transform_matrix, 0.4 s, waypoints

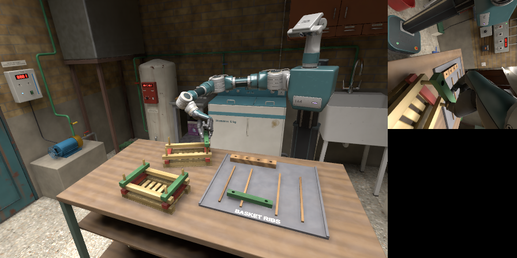R 518 -342 988, 45 36 -81, -62 79 0, 8, tips 15 30 124, 16 62 125, 7 44 66, -10 41 59, -20 38 54. Base. Camera 1298 237 1427, -71 -60 -38, -62 78 -6
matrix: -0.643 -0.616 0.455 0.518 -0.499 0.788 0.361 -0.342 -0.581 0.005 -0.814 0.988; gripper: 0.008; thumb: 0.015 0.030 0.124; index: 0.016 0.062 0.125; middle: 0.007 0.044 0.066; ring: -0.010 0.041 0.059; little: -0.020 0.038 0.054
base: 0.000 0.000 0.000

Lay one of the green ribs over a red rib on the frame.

matrix: -0.643 -0.616 0.455 0.518 -0.500 0.787 0.361 -0.342 -0.580 0.005 -0.814 0.982; gripper: 0.000; thumb: 0.016 0.040 0.122; index: 0.017 0.052 0.122; middle: 0.007 0.044 0.065; little: -0.020 0.039 0.054
